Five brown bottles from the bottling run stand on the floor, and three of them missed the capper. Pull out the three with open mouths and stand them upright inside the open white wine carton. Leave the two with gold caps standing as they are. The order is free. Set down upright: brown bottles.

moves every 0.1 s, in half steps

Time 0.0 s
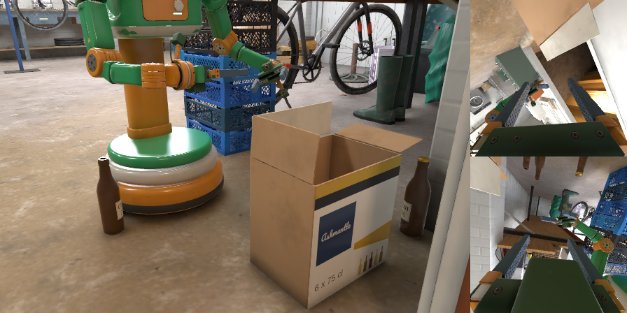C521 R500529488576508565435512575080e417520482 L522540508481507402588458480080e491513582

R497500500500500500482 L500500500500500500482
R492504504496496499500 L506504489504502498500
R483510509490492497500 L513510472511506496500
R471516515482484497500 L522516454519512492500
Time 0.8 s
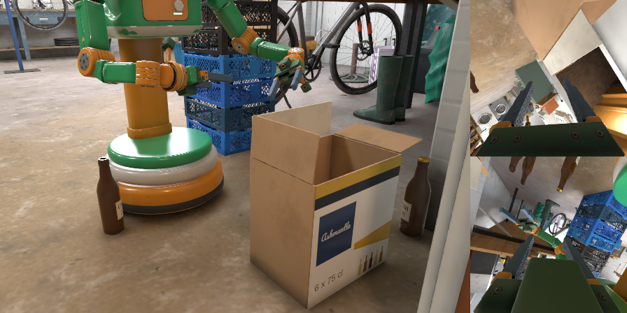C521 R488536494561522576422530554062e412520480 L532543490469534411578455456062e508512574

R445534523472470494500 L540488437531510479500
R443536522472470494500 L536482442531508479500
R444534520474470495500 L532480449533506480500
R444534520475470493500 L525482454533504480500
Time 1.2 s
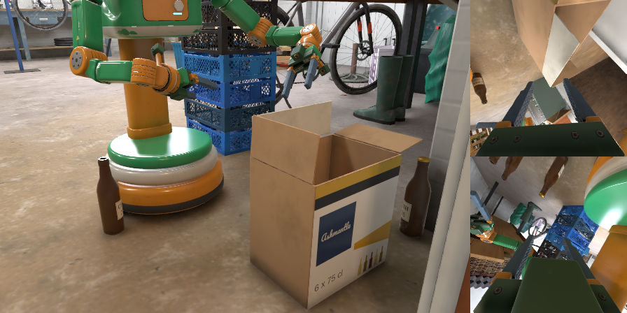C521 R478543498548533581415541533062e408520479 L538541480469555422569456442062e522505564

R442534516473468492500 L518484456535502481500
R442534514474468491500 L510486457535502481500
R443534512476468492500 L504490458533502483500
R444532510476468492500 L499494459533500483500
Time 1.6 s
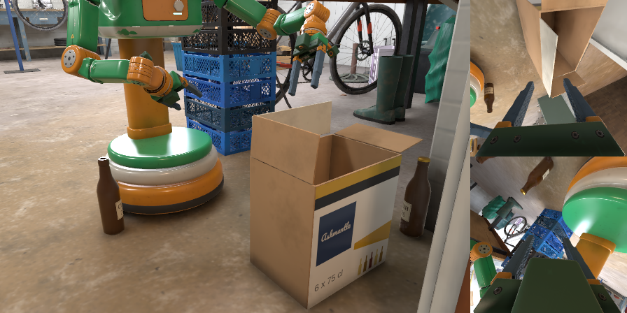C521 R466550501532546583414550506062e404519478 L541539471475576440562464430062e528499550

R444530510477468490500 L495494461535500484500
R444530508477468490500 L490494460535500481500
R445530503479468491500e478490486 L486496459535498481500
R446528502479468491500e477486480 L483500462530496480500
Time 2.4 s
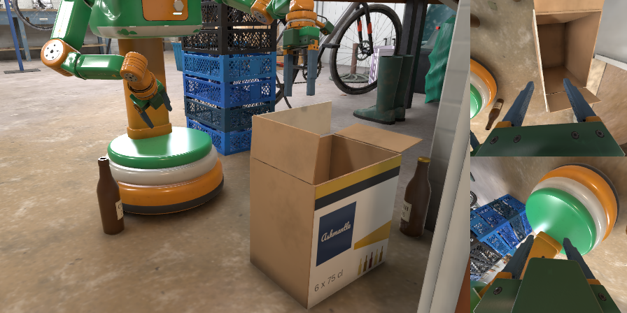C521 R443562502502569573434556450062e394516474 L536540457497598478557484419062e523487519

R451524488480468490500 L496502495504500495500
R452522486482466491500
R455520483482466491500
R456518479480466493500
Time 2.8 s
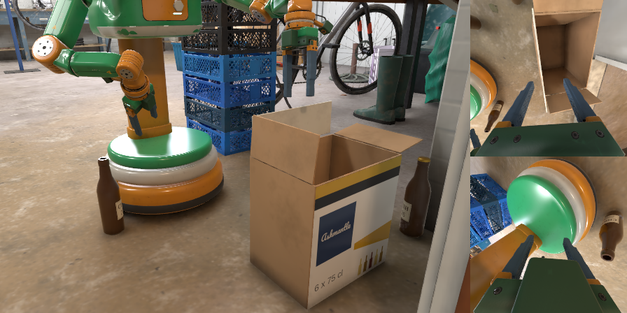C521 R434566499493577564450553431062e390514473 L536540456498598479557484419062e522487517

R456518479480466493500
R457516477480466493500 L499498502
R458516476480466493500
R461514473480466493500
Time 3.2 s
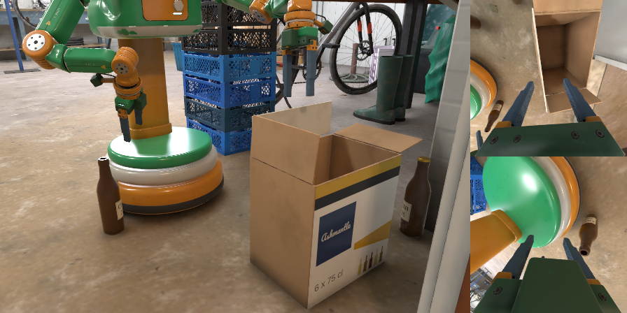C521 R424570493483586548475543413062e386511472 L536539456498598479557484419062e522487517

R461514473482464494500 L499500502
R462512471482464494500
R463512472481466495500
R465510473481466495500
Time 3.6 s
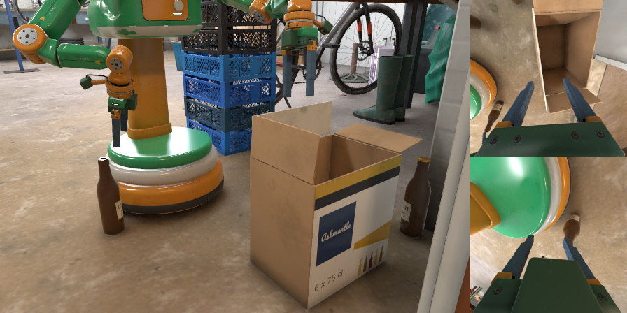C521 R417572487477592531499532405062e381507470 L536540457498598479557484419062e522487518

R466510472482464497500
R469510471482464497500
R471510473481464498500
R473508477481464498500
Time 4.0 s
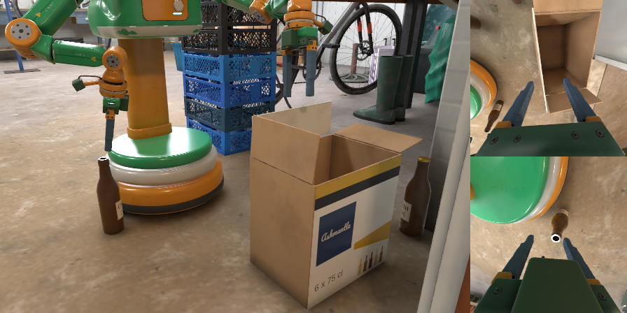C521 R411574482474595515522521405062e378504470 L536540457498598479557484419062e522487517

R473508479482464497500
R475508483482466497500
R478506486484466498500
R484506491484466498500
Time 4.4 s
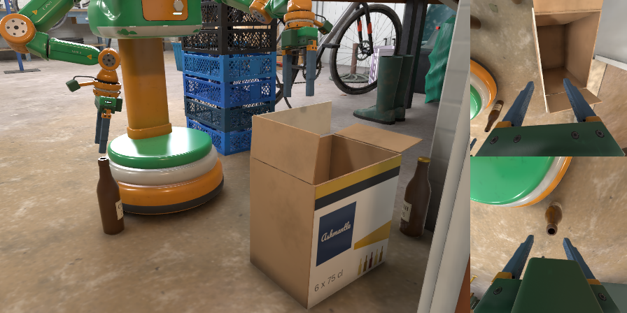C521 R405576478476597495549508413062e374501471 L536540457498598479557484419062e522487517

R488506493487470498500
R491504498490476497500
R493502502492480497500
R496502502494488498500
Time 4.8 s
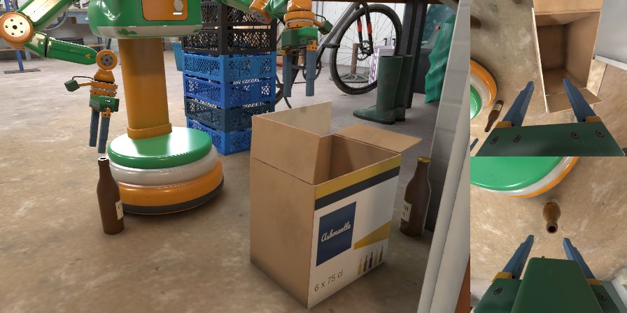C521 R404577478480597484563501422062e372500472 L536540457498598479557484419062e522487517

hold
hold
L499504502
L499526502
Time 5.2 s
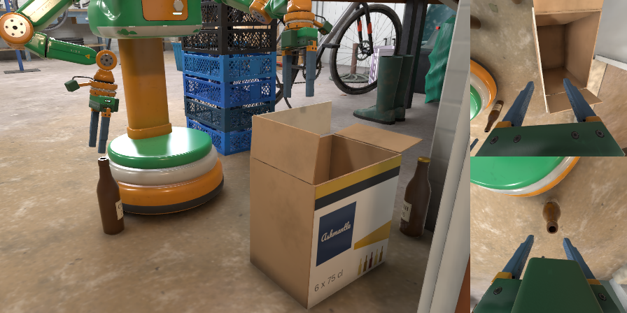C521 R404577478480597484563500423062e371500472 L535540457498598479557483419062e522487518

L500552503499500502500
L499570504
L499572504
L499558504
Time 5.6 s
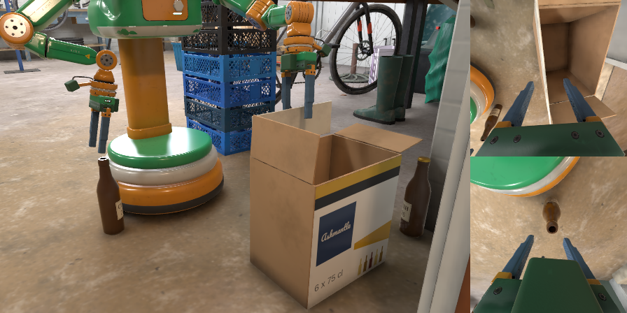C521 R404577478480597484563500423062e371500472 L535554457497598479557484419062e519491518

L499542502
L499522502
hold
hold
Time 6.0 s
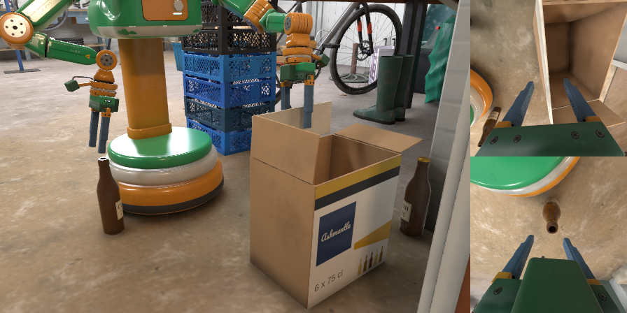C521 R404577478480597484563500423062e371500472 L535558457498598478557484419062e518493517

L499498502500500500460
L499500502500500500460
L500500500500500500460
L500500500500500500463
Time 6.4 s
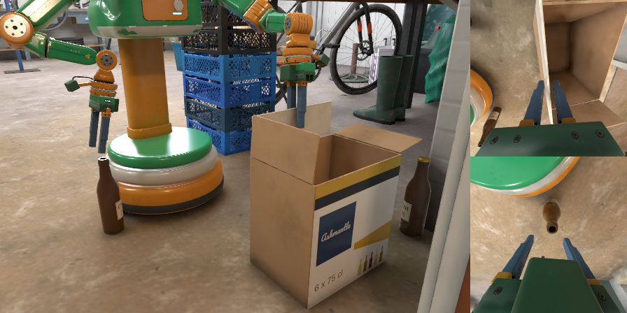C521 R404577478480597484563500423062e371500472 L535558457497598479557484419010e518493517

hold
hold
L499498502
L498494503
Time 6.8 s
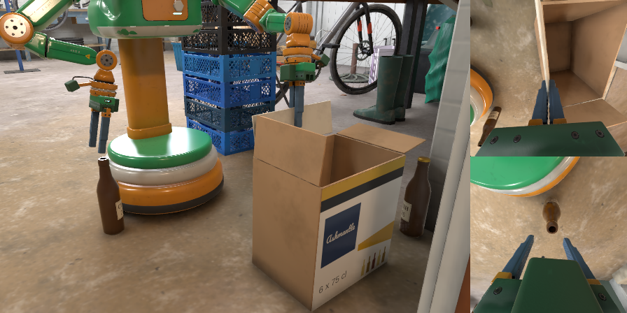C521 R404577478480597484563500423062e371500472 L535558457497598479557484419002e518493517

L498490506
L498490506
hold
hold
hold
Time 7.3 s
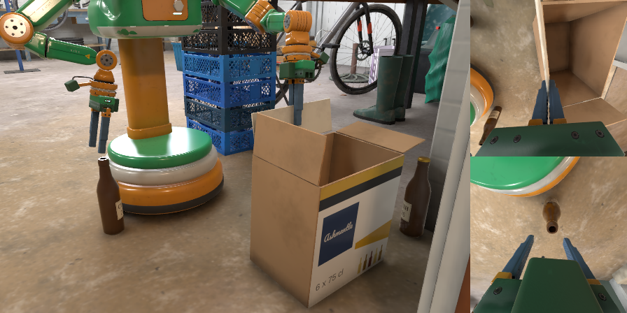C521 R404577478480597484563500423062e371500472 L535557458497598479557484419002e519494518

L485498506
L469498511
L453498519502500501500
L442498524504502505500
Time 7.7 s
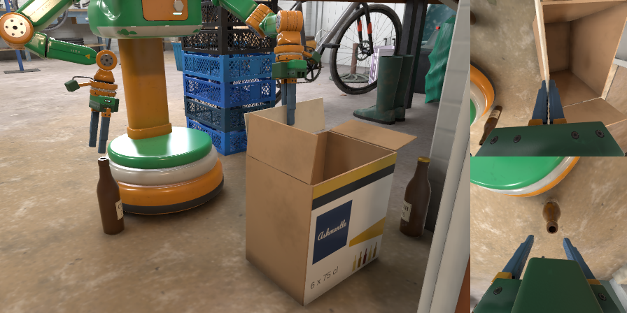C521 R404577478480597484563500423062e371500472 L531557459499598479557483420002e519497522

L434498528504502505500
L428500528504502505500e500520523
L428500528504502505500
L425500529
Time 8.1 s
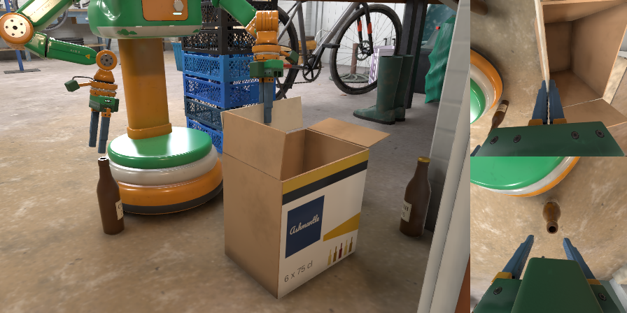C521 R404577478480597484563500423062e371500472 L516557465497598482558487420002e519502527

L425500529504502505500
L425502529505502506500
L431504525
L436504524504504505500
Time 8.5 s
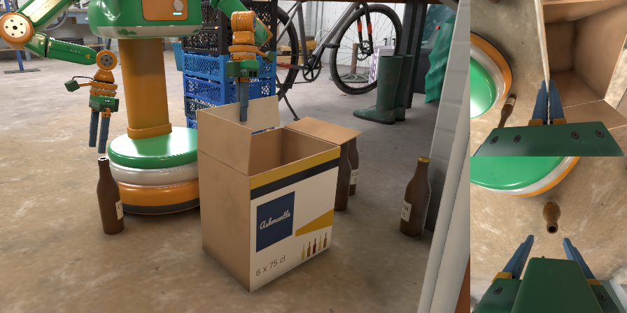C521 R404577478480597484563500423062e371500472 L501557471495599484558490419002e516506529

L446504522
L454504518502502504500
L465502513
L474500511
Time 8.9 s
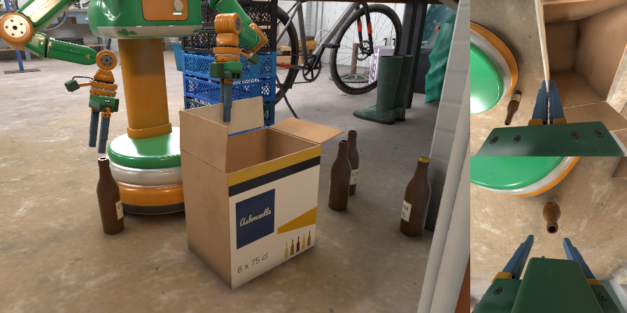C521 R404577478480597484563500423062e371500472 L491558475494599485558492419002e513509530

L485500506502502501500
L495500504502502501500
hold
hold
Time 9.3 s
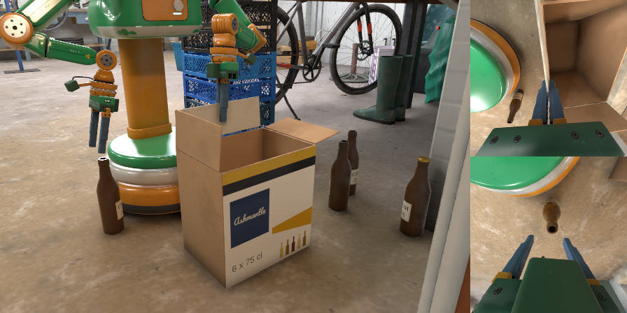C521 R404577478480597484563500423062e371500472 L489558475493599486558493419002e512510530

R504526498 L500500500500500500540
R508552496 L500500500500500500540
R509564494 L500500500500500500540
R507562498 L500500500500500500526
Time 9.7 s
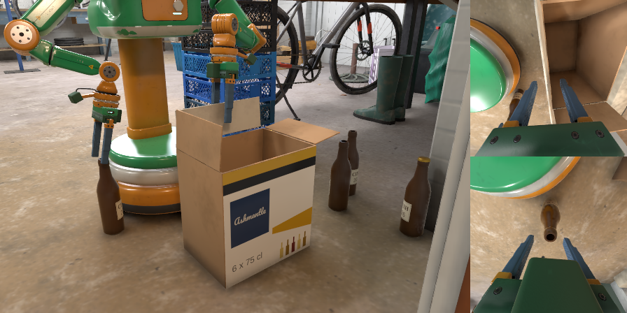C521 R405584477480596484563500423062e374505474 L489558475493599486558493419047e512510529

R503554500
R502538501
R500520500
hold
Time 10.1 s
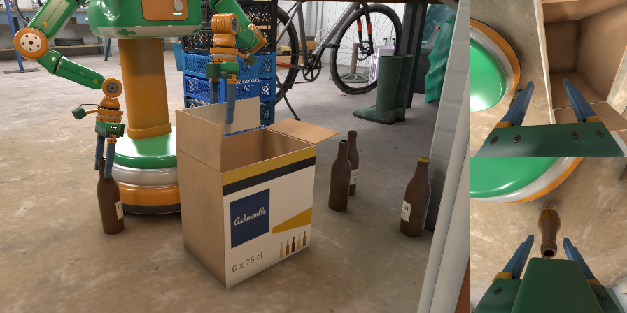C521 R405594477480596484563500423062e377508476 L489558475493599486558493419062e512509529

hold
R502498501500498500460 L500498503
R502500501500498500460
R500500500500500500460
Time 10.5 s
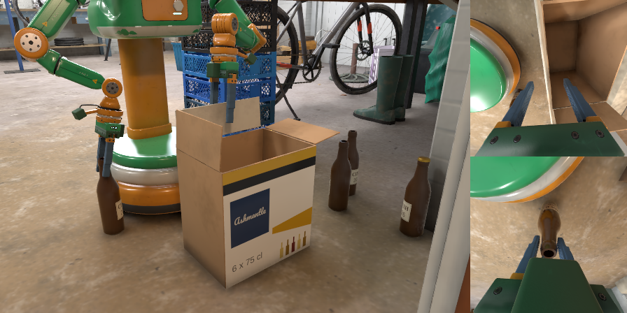C521 R405594477480597483564500423037e377508476 L489558475493599486558493419062e512509530

R499500502500500500474
L502498501500502500500
L514486511500506500500
L529472525499510502500e531486521
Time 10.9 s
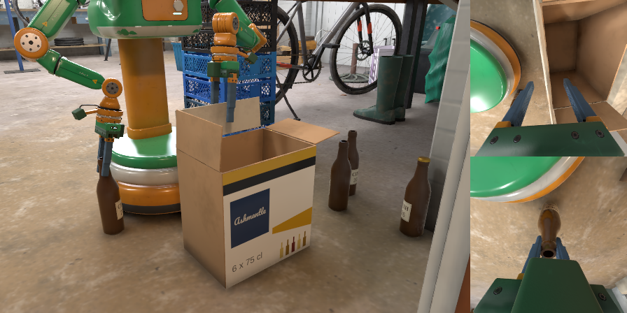C521 R405594477480597484564501423025e377508476 L490558476493599487557493418062e513509530

L545462540500514500500e545478537
L561460552501518498500
L572466560504520495500
L580474563506520492500
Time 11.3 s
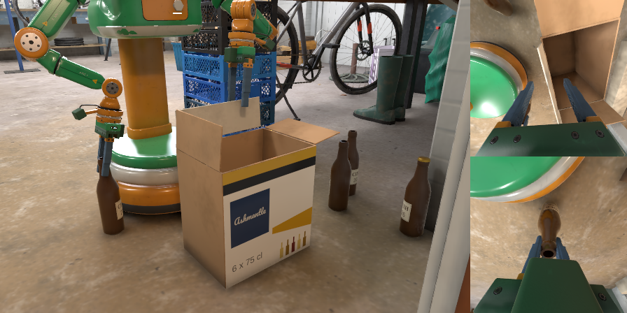C521 R405594477480597484564501423025e377508476 L502549486491599487546492412062e523504540

L585484560508518489500
L593490556510518487500
L599496548511516486500
L604500542511514483500
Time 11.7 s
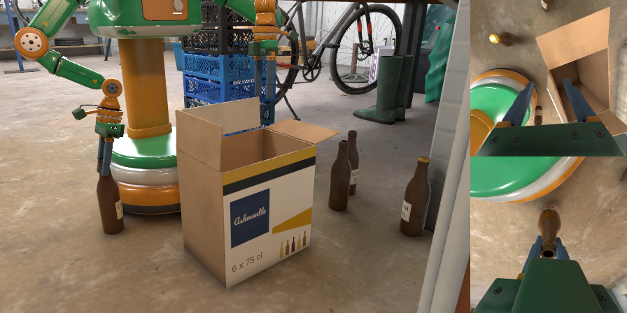C521 R405594477480597484564501423025e377508476 L521547497497600493534494406062e529497550

L609502532510514480500
L613502526510516477500
L615502520511518476500
L617500518509518474500
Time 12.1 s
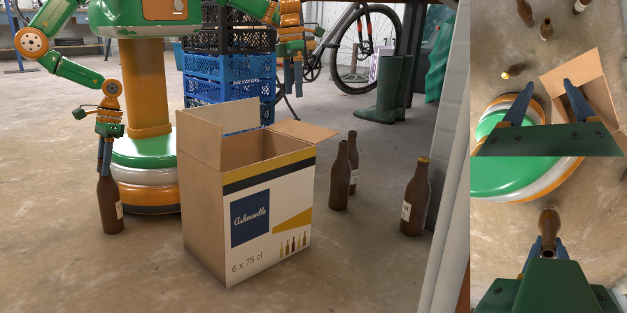C521 R405594477480597484564501423025e377508476 L540547502508600498524496403062e532492553

L615500517509518474500
L615500517508518473500
L611502516507518475500
L603502516505518476500
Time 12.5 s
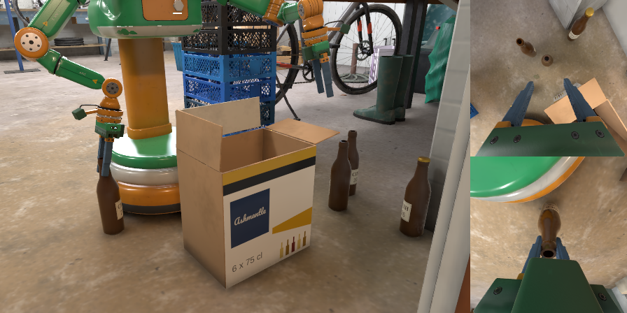C521 R405594477480597484564501423025e377508476 L567548505525597502509499400062e533490551

L589502515503516480500
L573502513502512481500
L554502511501508486500
L537502511500506490500
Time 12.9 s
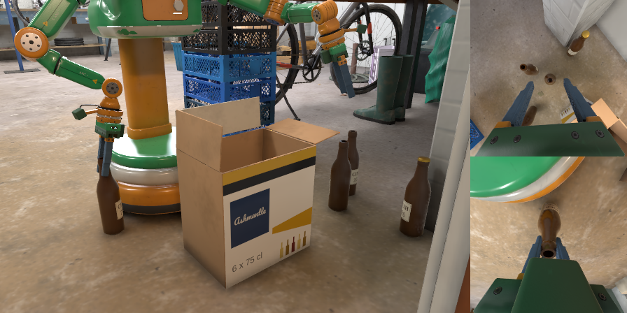C521 R405594477480597484564501423025e377508476 L581549507534594501500501400062e533489550

L520500507
hold
L501498498500500497500
hold
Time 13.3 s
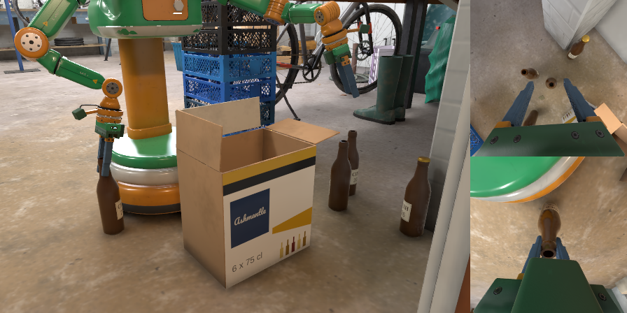C521 R405594477480597484564501423025e377508476 L584549508537593500498500400062e533489550

R501498498498502499500
R508484489498508499500
R521468476498512499500
R540464450498510499500
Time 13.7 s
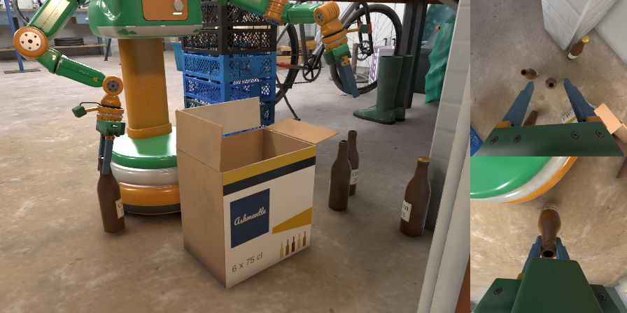C521 R407591475479597485560501420025e378508475 L584549508537593500498500400062e533489550

R559470429
R570476418497496498500 L499500502
R573474415495490496500
R574474413495486496500
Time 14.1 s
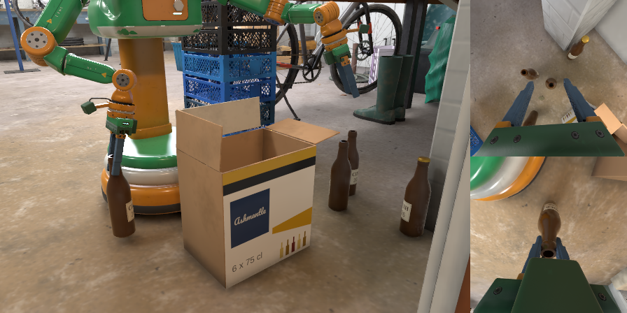C521 R420586459478597486561502421025e387509468 L584549508537593500498500400062e533489550

R574472413497484498500
R574468413497482498500
R573464415495480496500
R571456416495476496500
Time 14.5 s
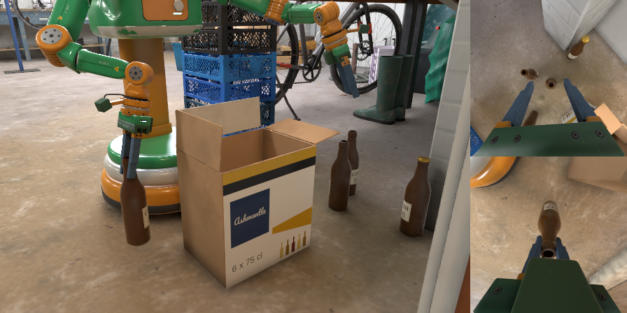C521 R435581441480597483570502429025e400508462 L584549508537593500498500400062e533489550

R567448418497474498500
R564436423497470498500
R560426428495468496500
R552414434495468496500
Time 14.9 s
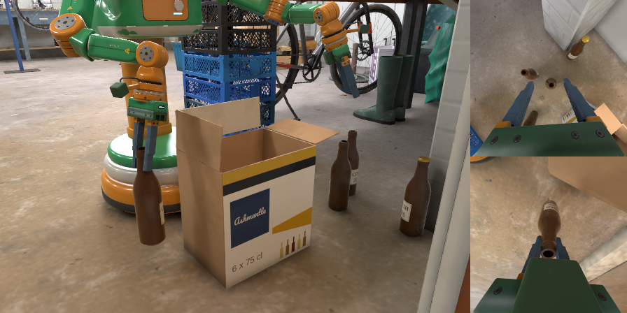C521 R449569426485597480583502444025e411501456 L585549508537593500498500400062e533489550

R548406444497468498500
R542402452497466498500
R537398458495466496500
R532394464494466498500
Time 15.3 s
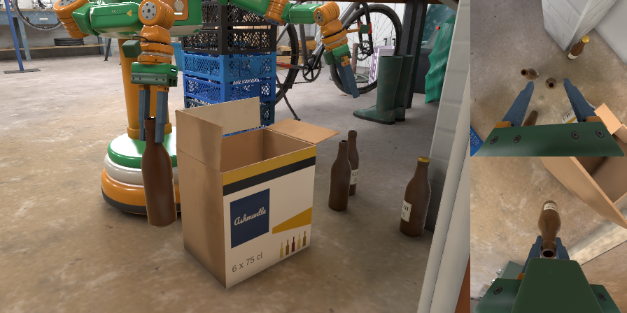C521 R458550415491597477594501465025e417491451 L585549508537593500498500400062e533489551

R530390470496466499500 L499498502
R531390479498464499500
R531390483497464498500
R528390489497462498500
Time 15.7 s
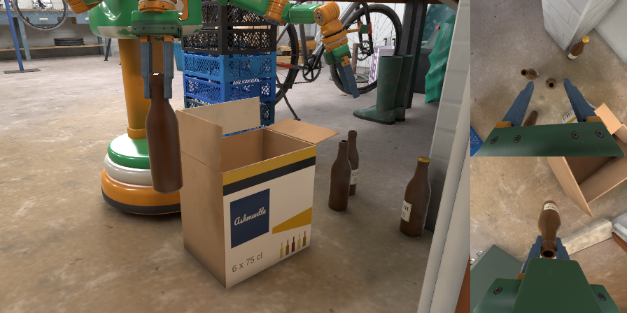C521 R464527410497597476600501490025e422479448 L585549508537593500498500400062e533489551

R528390493497462498500
R530396500497460498500
R531402506497460498500
R535414514497460498500
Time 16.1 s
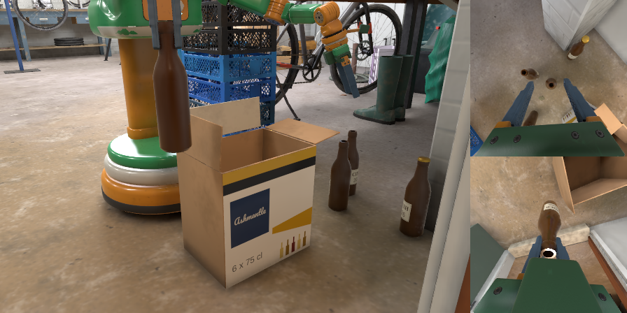C521 R471506410504597476598500519025e428466449 L585549508537593500498500400062e533489551

R535424519497462498500
R538438526497462498500
R540452530498464499500
R545468540498464499500
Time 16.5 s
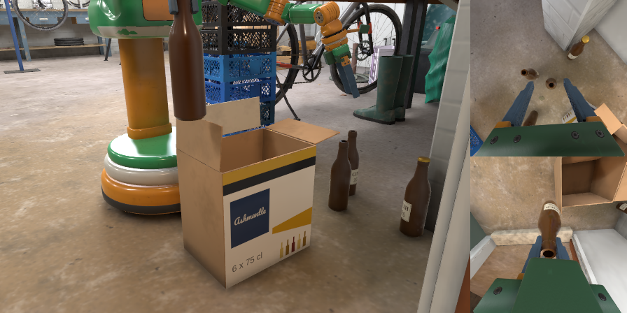C521 R478494413511597477591500542025e434457453 L585549508537593500498500400062e533489551

R550480546498464499500
R553496553498464499500
R552514557500466500500
R546528558501470498500
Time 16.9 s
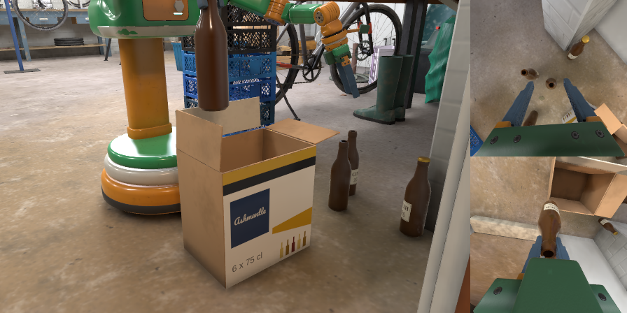C521 R491493424517597480575500566025e439456457 L585549508537593500498500400062e533489551

R540540553501478498500
R534558551503484500500
R530576553502490501500
R521592549502498501500
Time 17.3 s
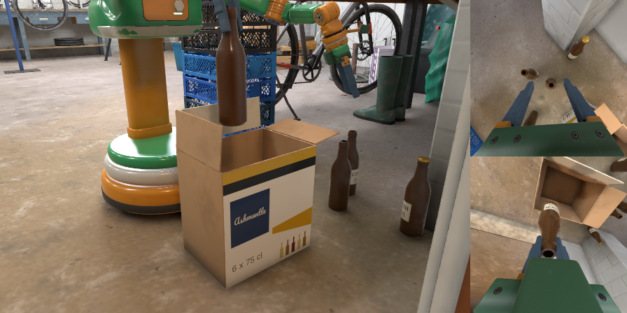C521 R498502434520597483567500575025e441466457 L585549508537593500498500400062e533489551

R510600540502508501500
R497604528503520500500
R487608520503528500500
R480604513503534502500
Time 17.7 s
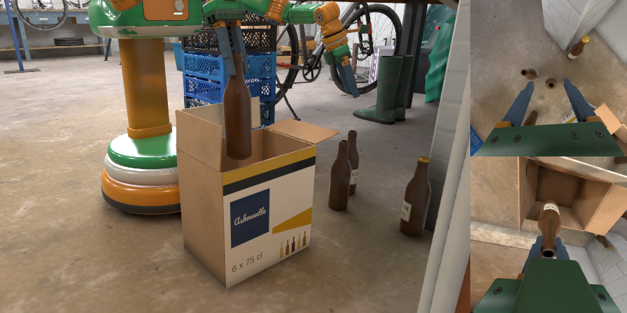C521 R500527441519596480574499567025e440481457 L585549508537593500498500400062e533489551

R477596507503538502500
R475588503502540501500
R475580503502540501500
R475574503503540502500
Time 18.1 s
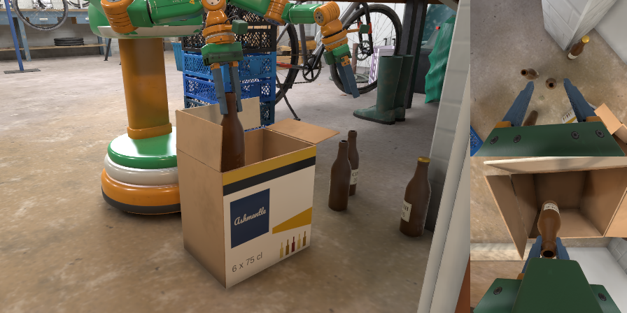C521 R496547442512596476590499544025e438491460 L585549508537593500498500400062e533489551

R476568502502540501500
R477562500502538501500
R479558501502536501500
R482550501503534500500
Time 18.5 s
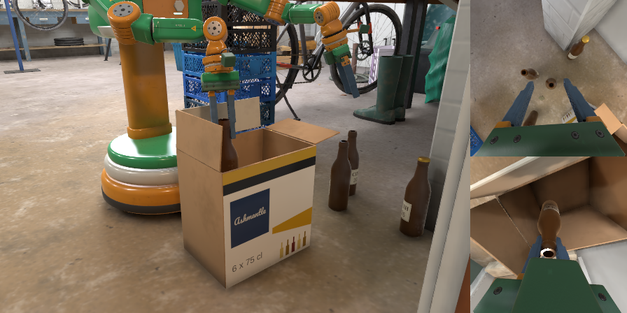C521 R492560442506597475598500521025e439497465 L585549508537593500498500400062e533489551

R483542499500530500500
R486532502500524500500
R489522502502520501500
R493508502
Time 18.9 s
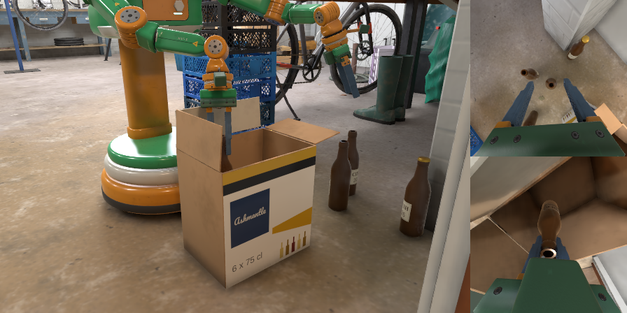C521 R490570442501596474600500501025e441499469 L585549508537593500498500400062e533489551

hold
R497496500498500499500
R497496500
hold
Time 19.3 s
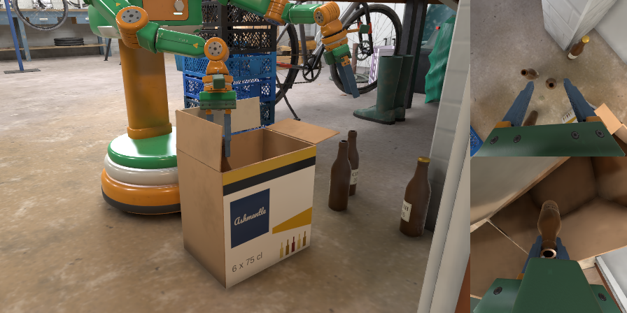C521 R489571442500597474600500498025e441499469 L585549508537593500498500400062e533489551

R499496502
R500504500e502504497 L497506500e503504500
R499518502e502520497 L497522500e503520500
R497534500e503536500 L500538500e500538497
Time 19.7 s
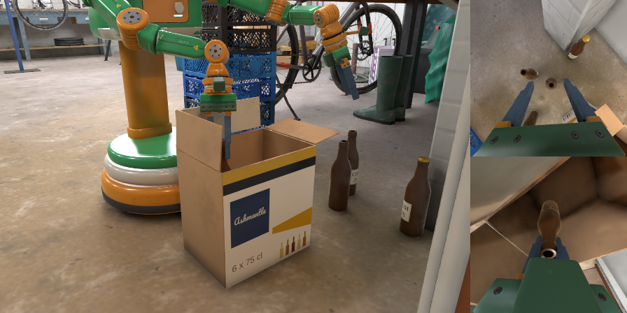C521 R489573442500597474600500498025e442501469 L585551508537593500498500400062e534491551

R500546500e505542506 L499550502e498548496
R500550500e507542508 L499552502e498548496
R499542502e503542502 L497544500e500546497
R499538502e501542498 L497540500e500544497
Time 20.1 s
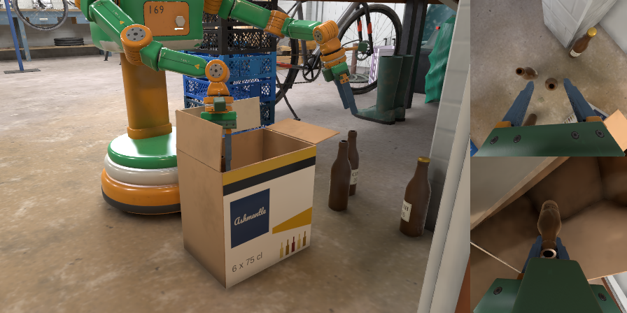C521 R489584442500597474600500498025e442510470 L585562508537593500498500400062e533500550

R499538502e501544498 L497540500e500546497
R499540502e502544501 L500542500e500546497
R499536502e500542497 L500538500e500544497
R499524502e498538493 L499528502e502538501
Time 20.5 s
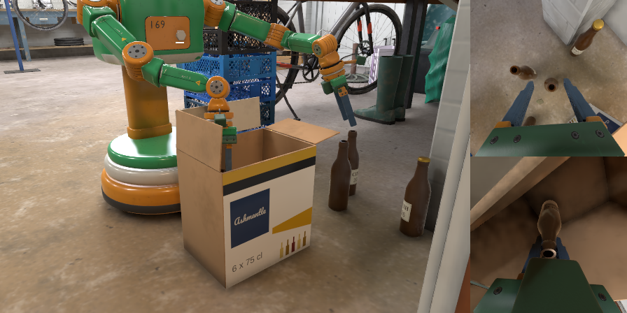C521 R489593442500597474600500498025e442519469 L585571508537593500498500400062e533509550

R498508499e498522496 L497512500
Re502506501
hold
hold
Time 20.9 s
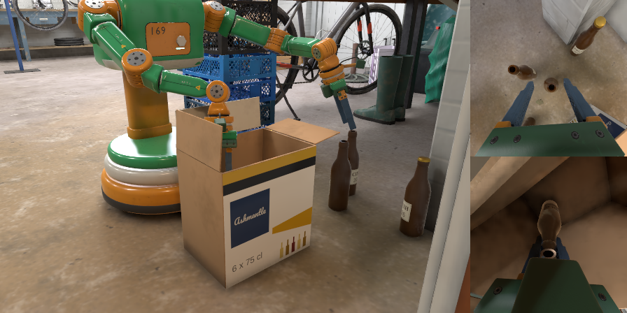C521 R489594442500597474600500498025e442522469 L585573508537593500498500400062e534512551

hold
hold
R499502502
R499506502
R499496502
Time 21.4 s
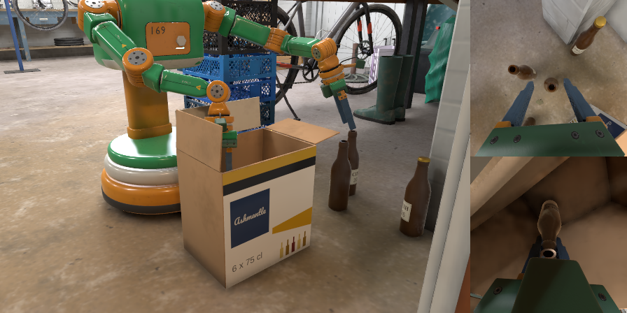C521 R489594442500597474600500498025e442522469 L584573508537593500498500400062e533512550

hold
hold
hold
hold
hold
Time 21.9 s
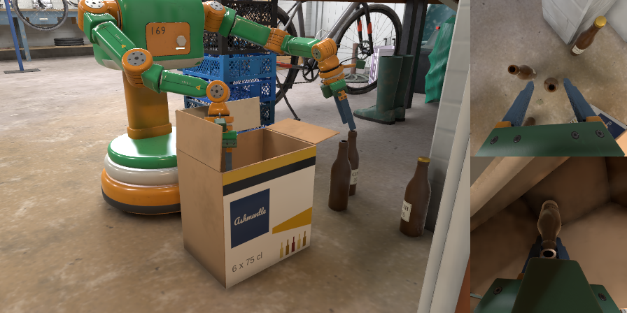C521 R489594442500597474600500498025e442522469 L585573508537593500498500400062e534512551

R497498500500500500538
hold
hold
R500500500
